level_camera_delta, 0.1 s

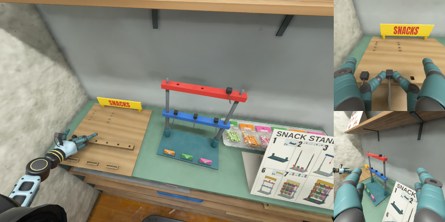R 421 280 131, -53 5 85, 85 0 53, 112, tips 19 -66 131, 19 66 131, -19 66 131, -19 -66 131. L -425 593 369, 15 40 90, 99 -1 -16, 112, tips 19 75 127, 19 -75 127, -19 -13 133, -19 14 133. Base. Head 10 48. Camera 661, 0 74 67, 100 0 0

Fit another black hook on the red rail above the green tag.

R500500500t500500499i500500499r500500500 L501477500500500500500i500500499m500514495r500486495
